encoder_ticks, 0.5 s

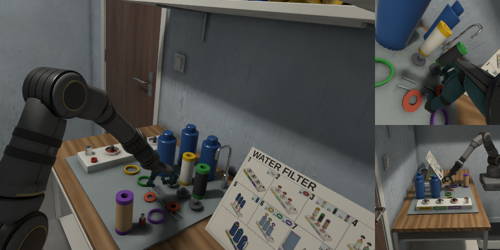R joints -39 26 -11 111 -52 29 93, 498 165 64, 0 0 -100, 94 -34 0, 33, tips 13 8 92, 13 71 93, 5 37 62. Torso joints 508. Base. Camera 70 -414 608, 60 69 -39, 78 -61 12
1605,2340,1924,3305,1454,2378,3110,33,13,8,92,13,71,93,5,37,62,508,0,0,2048

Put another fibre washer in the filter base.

1635,2355,1861,3345,1419,2327,3159,33,13,8,92,13,71,93,5,37,62,508,0,0,2048
